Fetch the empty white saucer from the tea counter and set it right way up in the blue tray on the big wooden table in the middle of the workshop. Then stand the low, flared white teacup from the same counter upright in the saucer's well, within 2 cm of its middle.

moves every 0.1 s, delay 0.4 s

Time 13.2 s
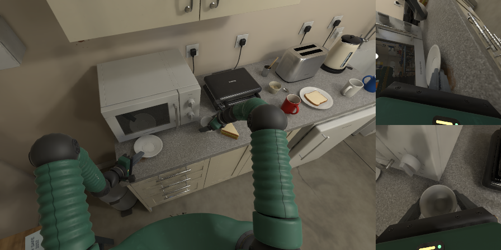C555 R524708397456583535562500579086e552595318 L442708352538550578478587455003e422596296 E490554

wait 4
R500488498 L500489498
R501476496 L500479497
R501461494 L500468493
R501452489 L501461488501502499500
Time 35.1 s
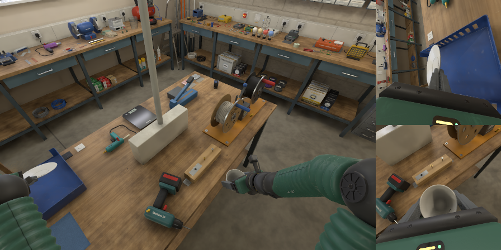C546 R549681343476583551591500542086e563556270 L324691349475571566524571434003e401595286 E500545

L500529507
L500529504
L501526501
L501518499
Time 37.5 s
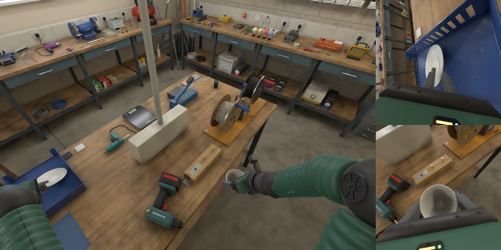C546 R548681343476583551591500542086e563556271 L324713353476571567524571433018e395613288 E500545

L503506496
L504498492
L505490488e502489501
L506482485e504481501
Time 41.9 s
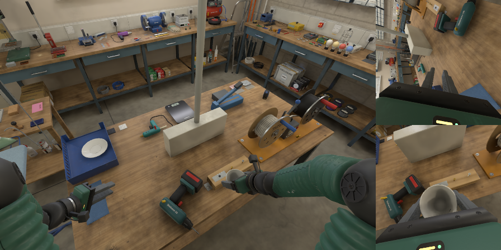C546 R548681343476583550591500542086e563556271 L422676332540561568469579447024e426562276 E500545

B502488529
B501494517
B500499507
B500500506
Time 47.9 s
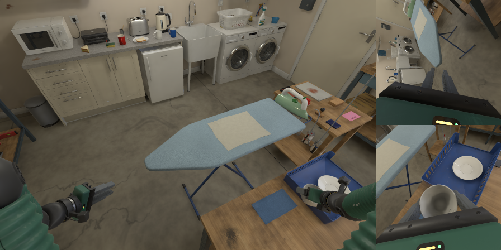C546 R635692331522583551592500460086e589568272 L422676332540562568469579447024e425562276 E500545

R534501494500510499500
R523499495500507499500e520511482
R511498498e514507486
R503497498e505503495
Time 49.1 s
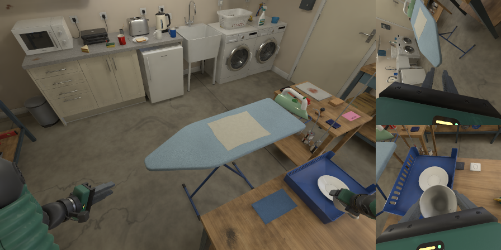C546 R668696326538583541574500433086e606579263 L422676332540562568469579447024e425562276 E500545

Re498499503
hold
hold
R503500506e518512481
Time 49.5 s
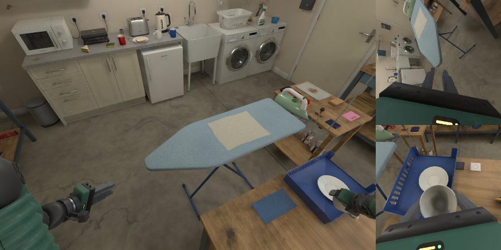C546 R668696326538583541574500433086e605579264 L422676332540562568469579447024e425562276 E500545

R511501516e529524472
R522500525
R524503531
R526503535
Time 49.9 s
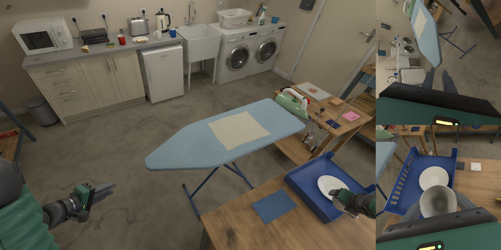C546 R668697327537583541574500433086e605579264 L422676332540562568469579447024e425562276 E500545

R526504537
R524506536
R522510531
R514518521
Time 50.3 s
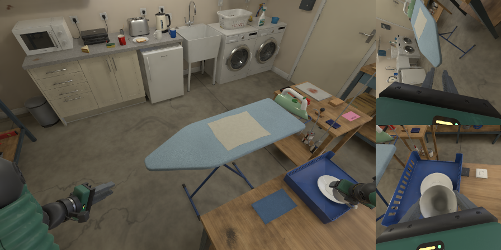C546 R676699339537583541574500433086e616593257 L422676332540562568469579447024e425562276 E500545

R506524511
R501525505
R499523501
R498516499
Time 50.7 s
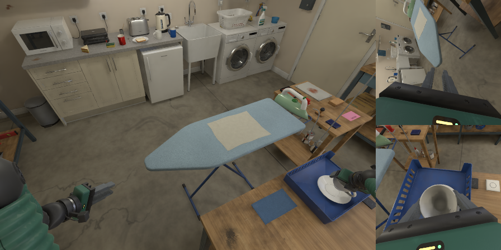C546 R687703352537583541574500433086e619613264 L422676332540562568469579447024e424562276 E500545

R499509499
R498503499
hold
hold
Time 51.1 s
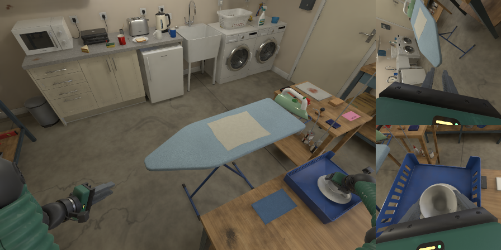C546 R688715354538583541574500433086e618625269 L422676332540562568469579447024e424562276 E500545

hold
R499499500500500501522
R499500500
hold
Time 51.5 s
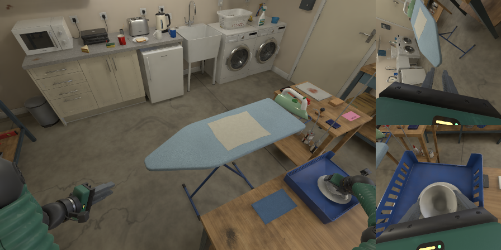C546 R688716354538583541574500433086e618628270 L422676332540562568469579447024e425562276 E500545

R498496499
R495487495
R491479490
R487471485
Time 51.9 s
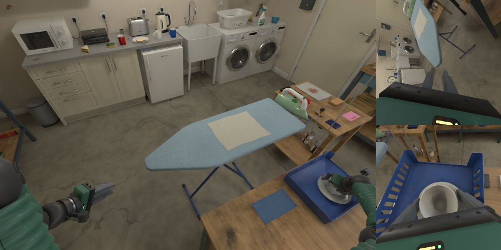C546 R688717354537583541574500433108e617629270 L422676332540562568469579447024e425562276 E500545

R484467481
R480464477
R476464474
R472464470
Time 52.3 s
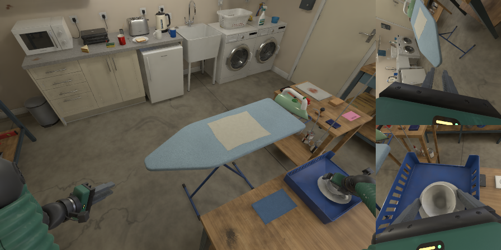C546 R686712352537583541574500433108e619622267 L422676332540562568469579447024e424562276 E500545

R470465467
R470466467
R471469469e476456485
R477476476e480468488
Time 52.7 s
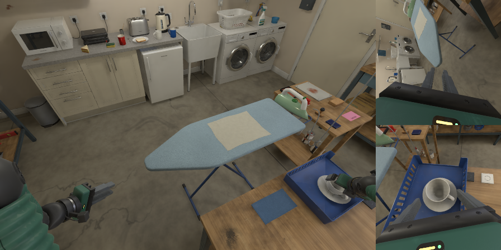C546 R677698342538583542574500433108e618600259 L422676332540562568469579447024e424562276 E500545

R484484484
R492491492
hold
hold
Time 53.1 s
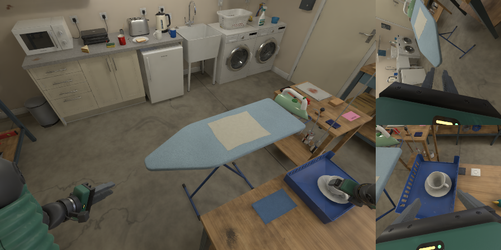C546 R666684329538583542574500432108e610578252 L422676332540562568469579447024e425562276 E500545

hold
hold
hold
hold
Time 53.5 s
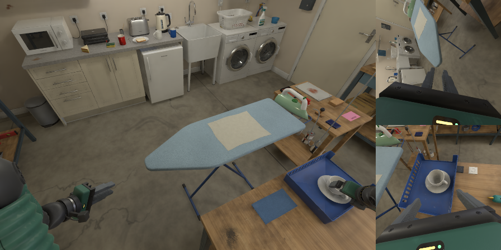C546 R663682327537583541574500433108e606573249 L422676332540562568469579447024e425562276 E500545

hold
hold
hold
hold
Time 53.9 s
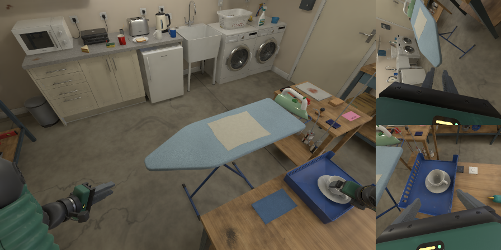C546 R663682327537583541574500433108e606573249 L422676332540562568469579447024e425562276 E500545

hold
hold
hold
hold
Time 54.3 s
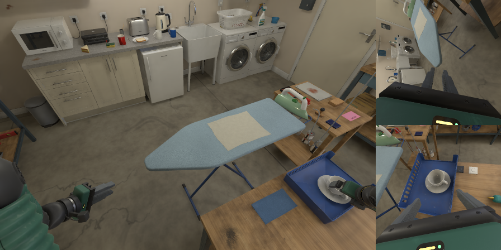C546 R663682327537583541574500433108e606573249 L422676332540562568469579447024e425562276 E500545

done
